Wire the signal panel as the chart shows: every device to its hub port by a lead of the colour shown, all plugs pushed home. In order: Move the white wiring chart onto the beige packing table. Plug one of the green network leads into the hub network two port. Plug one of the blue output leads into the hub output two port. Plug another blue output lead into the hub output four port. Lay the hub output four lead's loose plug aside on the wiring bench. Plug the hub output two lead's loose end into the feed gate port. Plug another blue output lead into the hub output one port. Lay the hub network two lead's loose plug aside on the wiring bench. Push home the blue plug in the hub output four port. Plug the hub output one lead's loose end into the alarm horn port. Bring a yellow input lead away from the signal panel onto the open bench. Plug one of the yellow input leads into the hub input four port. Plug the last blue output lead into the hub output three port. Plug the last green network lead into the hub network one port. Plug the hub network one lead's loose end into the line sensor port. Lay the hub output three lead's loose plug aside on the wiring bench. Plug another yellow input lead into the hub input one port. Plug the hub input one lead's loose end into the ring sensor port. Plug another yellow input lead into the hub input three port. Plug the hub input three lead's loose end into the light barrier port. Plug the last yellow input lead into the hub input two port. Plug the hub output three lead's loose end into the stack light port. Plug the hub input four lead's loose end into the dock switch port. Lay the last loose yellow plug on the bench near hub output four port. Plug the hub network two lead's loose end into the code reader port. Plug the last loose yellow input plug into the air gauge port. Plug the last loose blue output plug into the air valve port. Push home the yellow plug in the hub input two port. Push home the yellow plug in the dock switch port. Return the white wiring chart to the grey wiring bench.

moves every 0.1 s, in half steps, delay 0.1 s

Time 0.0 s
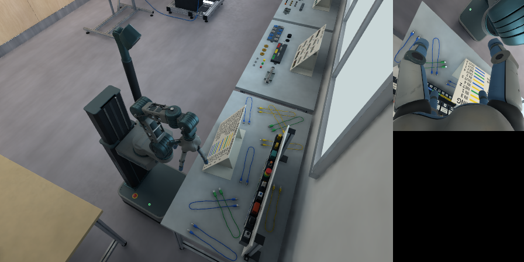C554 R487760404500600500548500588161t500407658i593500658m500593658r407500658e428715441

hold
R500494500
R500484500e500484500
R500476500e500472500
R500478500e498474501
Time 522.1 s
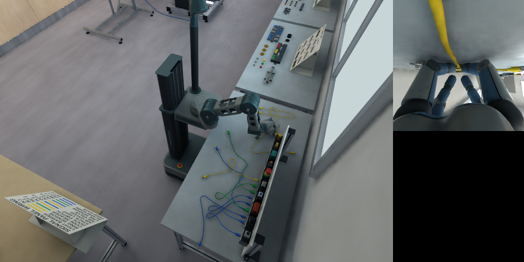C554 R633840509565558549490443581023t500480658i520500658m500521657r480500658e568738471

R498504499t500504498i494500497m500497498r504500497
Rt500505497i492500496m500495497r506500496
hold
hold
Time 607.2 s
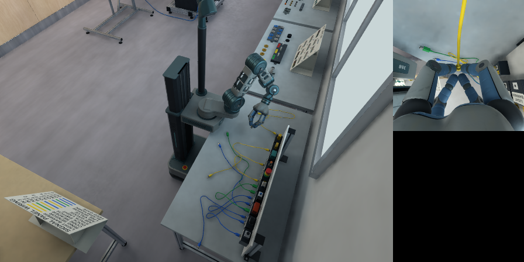C554 R588814493456567440529447420011t500481657i519500657m500511654r486500655e578714527

R446470447496486503500e432484434
R449476444498486504500e433492423
R449480440499486502500i494500497m500501500r499500500e433496423
R451484436497486501500t500503499r499500501e432498429
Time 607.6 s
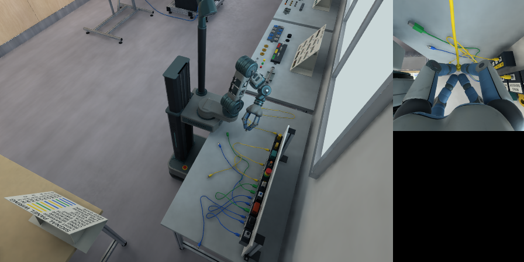C554 R576808482462566435537447424011t500481657i519500657m500511654r486500654e562710513

R453488432496484503500i496500498m500502501r498500501e433502441
R455492429496482503500e437504451
R457494428496480503500i495500498e437502460
R460496427495480502500e436502467
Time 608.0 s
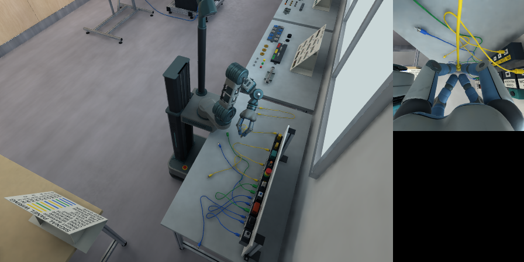C554 R566805467470564430547446430013t500481657i520500657m500512655r485500655e548710500

R461498425495478502500e434504475
R463498424495478502500e432504480
R468496424495476502500e429504485
R471496423496472500500e427504489
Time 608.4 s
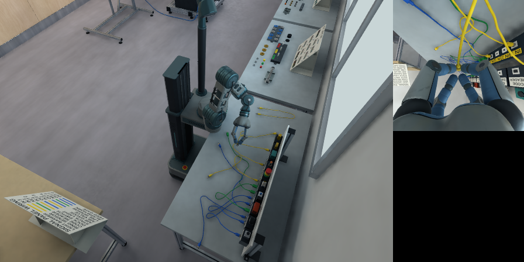C554 R558804451480561423558444441013t500481657i520500657m500513655r484500655e534711494

R472498422494468499500i494500498m500499500r501500500e427502494
R475498419492466498500t500504498i493500497e432504498
R482500422491464500500t500505498i492500497m500498499r502500499e436504498
R488502425492462498500m500498499r502500499e444504495
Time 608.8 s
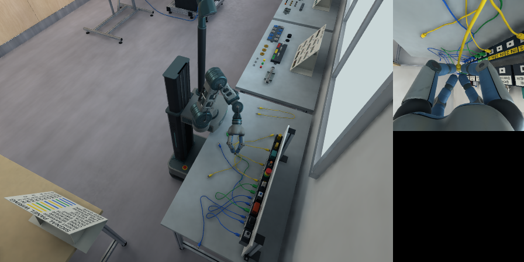C554 R552804433497558418570442457013t500481657i520500657m500512655r485500655e519712492

R496504431492462498500e455502491
R501504438493462496500e464502487
R506508447493462496500e469502481
R507508454493462496500e473502473
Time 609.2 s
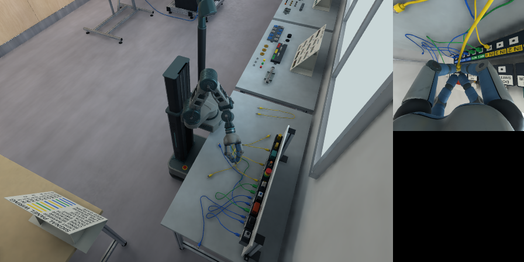C554 R552804419520553417578441480011t500481657i519500657m500511655r486500655e510713490

R510510461493462496500e473502469
R513510464494462495500e473500460
R514512467495462493500e469500449
R517514470495464493500e468504442
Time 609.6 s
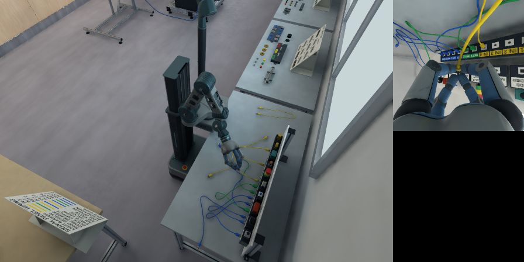C554 R554806410542548423579439505011t500481657i519500657m500511655r486500655e505713484

R519512471495466493500e462518432
R524510469493464492500
R526508466492462489500
R527512467493460488500
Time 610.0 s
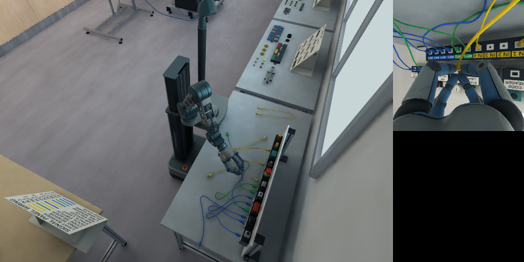C554 R559810404562543434572437527011t500481657i519500657m500511655r486500655e498717470

R530518470493460488500
R531524473493460488500
R536532475496468489500
R540538477497480492500
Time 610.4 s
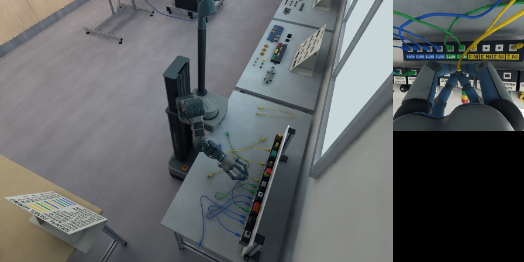C554 R565814398580534452557434549011t500481657i519500657m500511655r486500655e491733454

R540538482498490495500
R531532486
R520520492
R508508497500500500500t500503499i495500498m500502501r498500501
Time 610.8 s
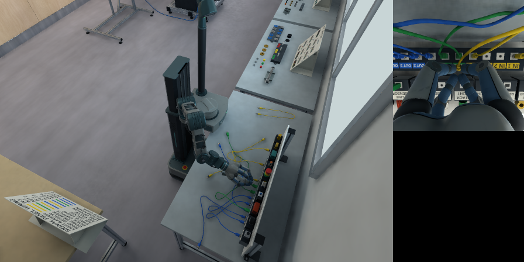C554 R573821394586531459550433555011t500481657i519500657m500511655r486500655e494744445

Ri496500498
hold
hold
R504502497
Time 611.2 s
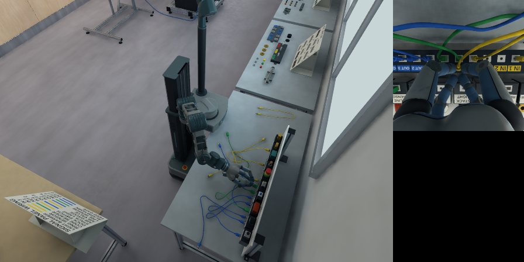C554 R574822394586531459550433555013t500481658i520500658m500512655r484500655e495745444

R508508497501498503500
R508510497t500501499i498500499
R505508498t500499500i501500500
R503504499t500498500i502500500m500503500r497500500
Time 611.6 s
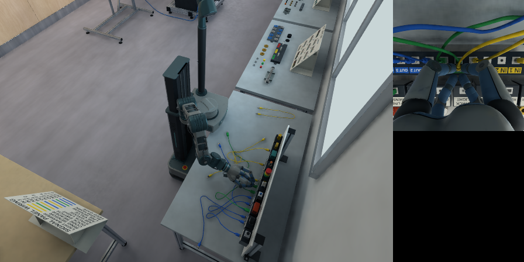C554 R575824393586532460550433555013t500480658i520500658m500513655r484500655e496746443

R503502499t500498500i502500500r498500500
R504504500i502500500
R503504499
R503502499
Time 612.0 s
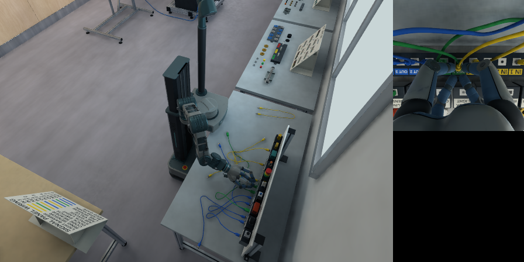C554 R576825393586532460550433555018t500478658i522500658m500515655r482500655e497746443

hold
R500500500
hold
hold
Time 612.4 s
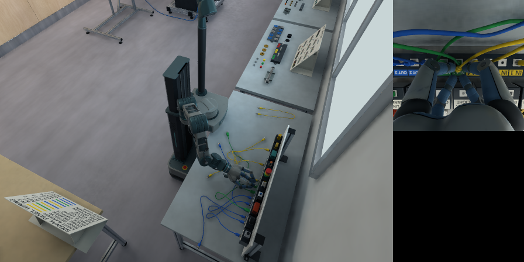C554 R576825393586532460550433555019t500478658i523500658m500515655r482500655e497747443

hold
hold
hold
hold
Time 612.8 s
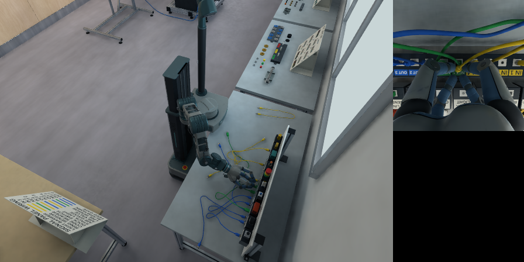C554 R576825393586532460550433555019t500478658i523500658m500515655r482500655e497747443

hold
hold
hold
hold
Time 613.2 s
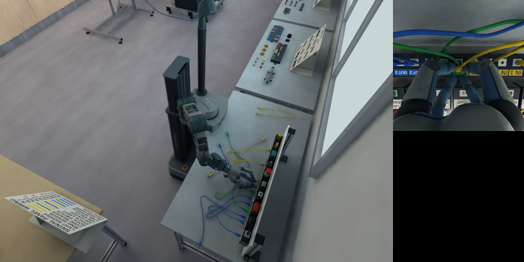C554 R576825393586532460550433555019t500478658i523500658m500515655r482500655e497747443

hold
Ri499500499
hold
hold
